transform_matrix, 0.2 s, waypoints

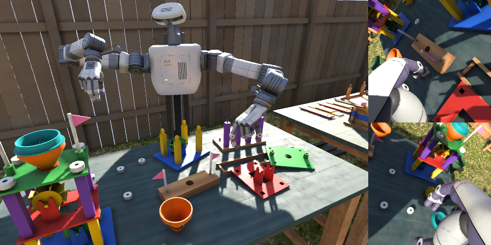R 480 -319 301, 0 0 -100, 100 0 0, 52, tips 15 13 124, 24 80 125, 6 80 125, -10 40 66, -21 39 60. L 653 243 151, 15 9 -98, -17 98 7, 81, tips 15 2 124, 23 -95 126, 6 -95 125, -10 -40 66, -21 -39 59. Base. Camera 1325 -9 529, -92 3 -40, 5 100 -4
right matrix: 0.000 1.000 -0.002 0.480 1.000 0.000 0.005 -0.319 0.005 -0.002 -1.000 0.301; gripper: 0.052; thumb: 0.015 0.013 0.124; index: 0.024 0.080 0.125; middle: 0.006 0.080 0.125; ring: -0.010 0.040 0.066; little: -0.021 0.039 0.060
left matrix: -0.974 -0.173 0.149 0.653 -0.161 0.983 0.092 0.243 -0.162 0.065 -0.985 0.151; gripper: 0.081; thumb: 0.015 0.002 0.124; index: 0.023 -0.095 0.126; middle: 0.006 -0.095 0.125; ring: -0.010 -0.040 0.066; little: -0.021 -0.039 0.059
base: 0.000 0.000 0.000

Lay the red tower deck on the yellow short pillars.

right matrix: 0.000 1.000 -0.002 0.480 1.000 0.000 0.005 -0.320 0.005 -0.002 -1.000 0.301; index: 0.024 0.081 0.125
left matrix: -0.917 -0.352 0.187 0.685 -0.337 0.935 0.110 0.276 -0.213 0.038 -0.976 0.125; gripper: 0.082; thumb: 0.015 0.002 0.125; ring: -0.010 -0.040 0.065; little: -0.021 -0.039 0.060
